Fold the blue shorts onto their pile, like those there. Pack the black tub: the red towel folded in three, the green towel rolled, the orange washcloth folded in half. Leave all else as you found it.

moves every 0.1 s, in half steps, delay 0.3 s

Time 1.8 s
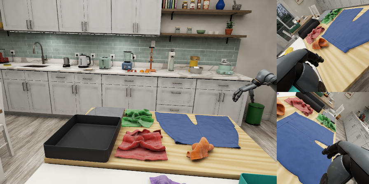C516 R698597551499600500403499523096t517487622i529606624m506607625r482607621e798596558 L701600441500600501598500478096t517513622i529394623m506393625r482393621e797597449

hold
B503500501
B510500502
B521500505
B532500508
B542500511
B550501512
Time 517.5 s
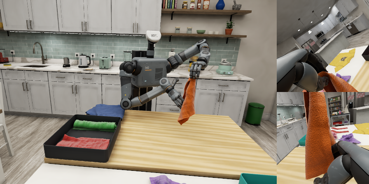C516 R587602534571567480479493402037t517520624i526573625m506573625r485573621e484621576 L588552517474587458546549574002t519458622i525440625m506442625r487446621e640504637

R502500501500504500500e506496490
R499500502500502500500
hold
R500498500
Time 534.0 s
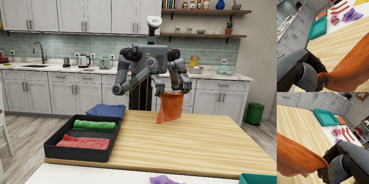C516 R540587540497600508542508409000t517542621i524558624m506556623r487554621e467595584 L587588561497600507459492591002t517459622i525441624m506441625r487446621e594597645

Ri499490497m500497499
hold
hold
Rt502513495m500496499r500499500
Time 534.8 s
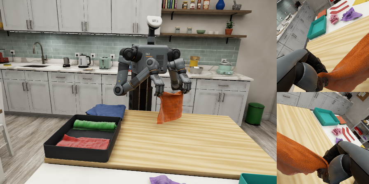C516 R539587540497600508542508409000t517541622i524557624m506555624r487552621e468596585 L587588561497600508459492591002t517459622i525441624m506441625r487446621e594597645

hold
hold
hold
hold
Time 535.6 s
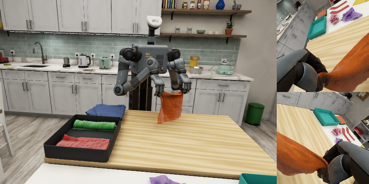C516 R539587540497600508542508409000t517541622i524557624m506555624r487552621e468596585 L587588561497600508459492591002t517459622i525441624m506441625r487446621e594597645

hold
hold
hold
hold
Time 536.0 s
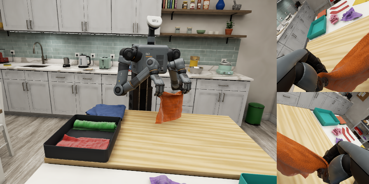C516 R539587540497600508542508409000t517541622i524557624m506555624r487552621e468596585 L587588561497600508459492591002t517459622i525441624m506441625r487446621e594597645

hold
hold
hold
hold
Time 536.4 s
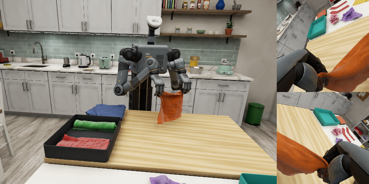C516 R539587540497600508542508409000t517541622i524557624m506555624r487552621e468596585 L587588561497600508459492591002t517459622i525441624m506441625r487446621e594597645

hold
hold
hold
hold
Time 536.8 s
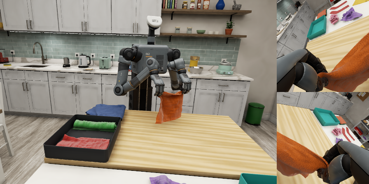C516 R539587540497600508542508409000t517541622i524557624m506555624r487552621e468596585 L587588561497600508459492591002t517459622i525441624m506441625r487446621e594597645

hold
hold
hold
hold
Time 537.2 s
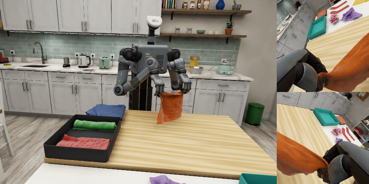C516 R539587540497600508542508409000t517541622i524557624m506555624r487552621e468596585 L587588561497600508459492591002t517459622i525441624m506441625r487446621e594597645

hold
hold
hold
hold
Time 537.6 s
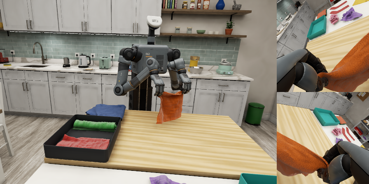C516 R539587540497600508542508409000t517541622i524557624m506555624r487552621e468596585 L587588561497600508459492591002t517459622i525441624m506441625r487446621e594597645

R502512497502500501500 L502512497
R503526490 L503524490502498501500
R506534485 L506532485
R509536480 L509534477
R511534474 L512532472
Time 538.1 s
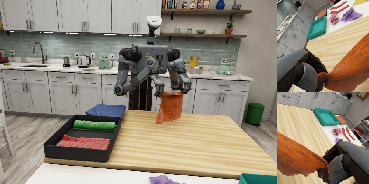C516 R540588539496600508542509409000t517541622i524557624m506555624r487552621e468596586 L587590561497600508459492591002t517459622i525441624m506441625r487446621e594597646

R514530469498502499500 L514528469498500499500
R517524463 L516524465496500500500
R518522462497500498500 L518520462496500500500
R519520460494500499500 L519520460497500498500
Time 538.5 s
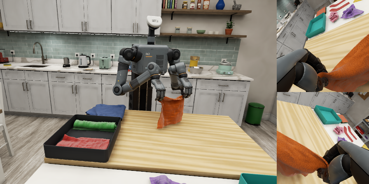C516 R542596534496600508541509409000t517541622i524557624m506555624r487552621e467596586 L589597556497600508459491591002t517459622i525441624m506441625r487446621e594597646

R517520459494500499500 L519520460495500497500
R516522461495500497500 L518520462495500497500
R517522463 L518522462497500498500
R517522463495500497500 L518522462496500500500
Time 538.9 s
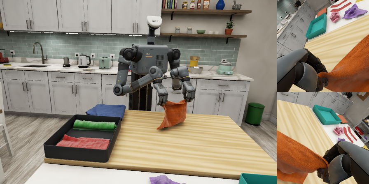C516 R546600526497600506541506409000t517542622i524557624m506555624r487552621e468595583 L593602547497600506459493591002t517459622i525441624m506441625r487446621e596596643

R517522463495500497500 L518522462494500499500
R517524463495500497500 L517524463495500497500
R517524463495500497500 L517522463495500497500
R516524465495500497500 L516524465493500496500
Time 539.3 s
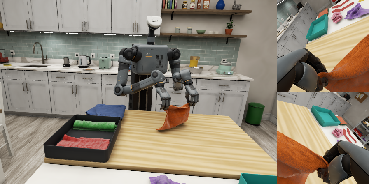C516 R549605518499600503541503409000t517542622i524557624m506555624r487552621e470595580 L597607539498600503459497591002t517459622i525441624m506441625r487446621e597596640

R516526465493500496500 L516526465492500498500
R516526465492500498500 L517526466492500498500
R515526467492500498500e501496487 L517526466493500496500
R515528467493500496500e501496487 L517528466493500496500
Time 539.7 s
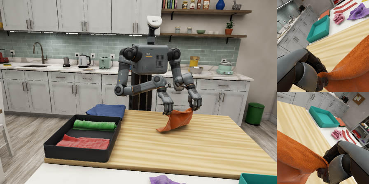C516 R553611510500600499541499409000t517542622i524557624m506555624r487552621e471594578 L600612531501600499459501591002t517459622i525441624m506441625r487446621e598595637

R515528467491500495500 L516528465492500498500
R516528465491500495500 L516526465490500497500
R515528467491500495500 L515526467490500497500
R515528467491500495500 L515526467491500495500
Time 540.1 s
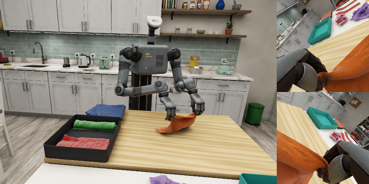C516 R556617502502600494541494409000t517542622i524558624m506555624r487552621e472593575 L604618523503600494459507591002t517459622i525441624m506441625r487446621e599595634

R515526467490500497500 L516526465491500495500
R516526465489500496500 L516526465489500496500
R516526465490500494500 L516526465489500496500
R515526467490500494500 L516524465489500496500
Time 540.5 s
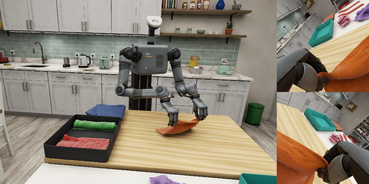C516 R560623494505599488541487410000t517542622i524558624m506555624r487552621e474593573 L608624516506599488459513590002t517459622i525441624m506441625r487446621e600594631

R516524465490500494500 L516524465489500496500
R516526465489500496500 L517526466487500495500e505494484
R516526465487500495500 L517524466488500493500e516490481
R515524470487500495500 L515522470490500494500e520488482
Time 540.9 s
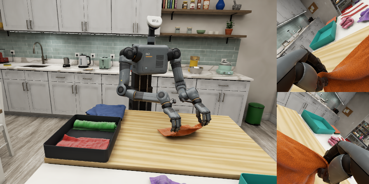C516 R563628487509598481540479411000t517542622i524558625m506555624r487552621e477592571 L611629508509598481459521589002t517459622i525441624m506441625r487446621e600593628

R512520475490500494500 L513518473489500496500e512492484
R507514481493500496500 L509514480490500497500
R505508487495500497500 L505510487
R504504493 L502504492497500498500
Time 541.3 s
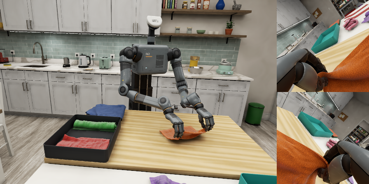C516 R567633479512595472540470413000t517542622i524558625m506555624r487552621e481592570 L614634501513595473461530587002t517459622i525441624m506441625r487446621e602591624

hold
hold
hold
hold
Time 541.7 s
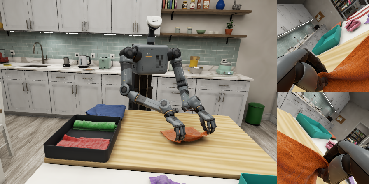C516 R568635476514594470539467414000t517542622i524558625m506555624r487552621e483591569 L615636498514594469461534586002t517459622i525441624m506441625r487446621e602591622

hold
R498500499
R497500498
hold
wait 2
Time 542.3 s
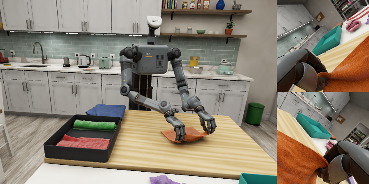C516 R568635476514594469539467414000t517542622i524558625m506555624r487552621e483591569 L616636498514594469461534586002t517459622i525441624m506441625r487446621e602591622

R503506499498500499500 L501508498
R504514498 L502516497498500499500
R503520495497500498500e504496493 L503520495e506496494
R502522492e502494489 L504524493496500500500e514492492
R502524492497500498500i499489496e503494488 L505524491
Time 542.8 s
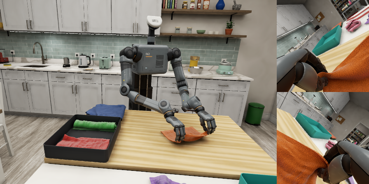C516 R568635476514594469539466414000t517542622i524558625m506555624r487552621e483591569 L616637498514594469461534586002t517459622i525441624m506441625r487446621e602591622

R506522494497500498500e504496489 L504522493497500498500
R502516497 L500516496
R501510498498500499500 L501510498
R501504498 L501504498
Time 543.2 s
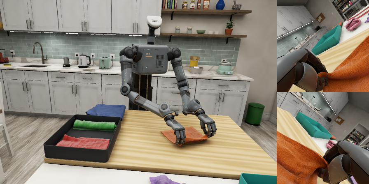C516 R569641474515593467538463415000t517542622i524558625m506555624r487552621e484590567 L617642496515593467461536585002t517459622i525441624m506441625r487446621e602590620

hold
hold
hold
hold
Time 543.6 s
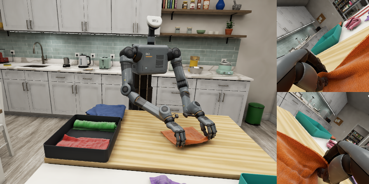C516 R569643474516593466538462416000t517542622i524558625m506555624r487552621e485590567 L617644495516593466462537584002t517459622i525441624m506441625r487446621e602590619

Rt501509497i499491497m500497499
Rt501507498i499493498m500498499
Rt501505498 Lt502489496i499509497
Rt500501500i500496499m500500499r500503500 Lt501496499i500506499m500504498r500498500
Rt500493501i500501499m500504500r499508500 L500500500499502502500t500505501i500501500m500500499r499494500
R501500498t500492502i500503500m500505501 Lt500508502i500499500m500498500r499493500
Rt500490501i500505500m500506501r499508500 L503498499t500510502i500496500m500496500r499493500
R501498498 Lt500509501m500496500
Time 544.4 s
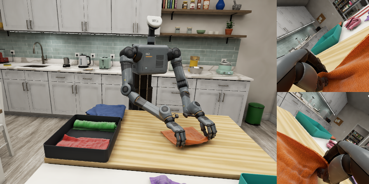C516 R569643474516593466538462416001t517540623i524558625m506556624r487555621e485590567 L617644495515593466462537585004t517461622i525440625m506441625r487444621e602590619

R499498497t500495500i500504500m500504500r500505500 L502498497i500495500m500496500r500496500
R500498496t500497500i500503500m500503500 L500498496i500497500r500497500
R502500497t500496500i500504500m500504500r500504500 L500498496t500503500i500497500m500496500r500496500
R502498497r500503500 L502498497t500502500i500498500
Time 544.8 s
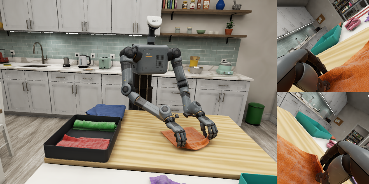C516 R569643473516593466538462416016t517530624i525563625m506563625r486563621e485590567 L617644495515593466462537585018t517471624i525436625m506436625r486437621e602590619

R502498497t500496500i500504500m500504500r500504500 L505498496t500504500i500496500m500496500r500496500
R501498494t500497500i500503500m500503500r500503500 L503498495
R501498494t500496500i500504500m500504500r500504500 L503498495t500504500i500496500m500496500r500496500
R502498492i500503500m500503500r500503500 L504498493498500499500e509494493
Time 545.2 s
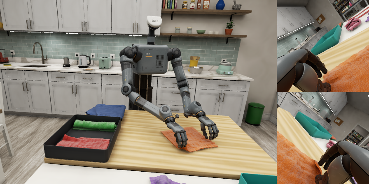C516 R570642472516593466538462416024t517526624i525567625m506567625r486567621e485590566 L617644494515593466462537585025t517474624i525433625m506432625r486433621e602589618

R503498490t500496500i500504500m500504500r500504500 L505496491t500504500i500496500m500496500r500496500e511492490
R505496487t500496500i500503500m500503500r500503500e506490482 L508496486
R509494477t500496500i500504500m500504500r500504500e510486476 L510494478t500504500i500496500m500497500r500496500
R510494467t500497500 L516492468m500498500
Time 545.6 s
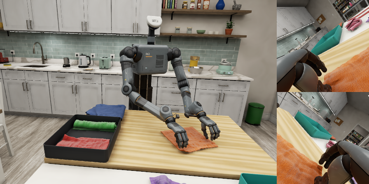C516 R570642471516593466538462416032t517523624i526571625m506571625r485572621e487589565 L618643492515592465462538584033t517478624i526428625m506428625r485428621e604588616

R514492464t500497500i500503500m500503500r500502500 L517492466t500503500i500498500m500498500r500498500
R512492472r500501500 L515492474r500499500
R506494482t500499500 L509494484t500501500
hold
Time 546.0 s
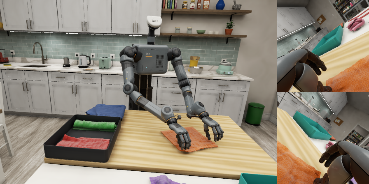C516 R573641465516593466538462416041t517518624i526575625m506575625r485575621e490585560 L621642486515593465462538584041t517482624i526425625m506425625r485425621e604585610

R500498500
hold
hold
hold
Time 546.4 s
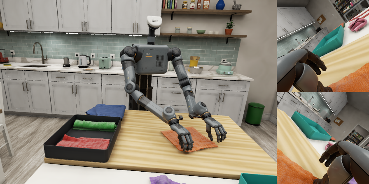C516 R573640462516593466538462416043t517518624i526576625m506576625r485576621e492584558 L622641484515593465462538584042t517483624i526424625m506424625r485424621e603584608

hold
R502500501
hold
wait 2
R497484501503500502500t500499500r500501500 L502484501503498502500t500501500i500499500m500499500r500499500
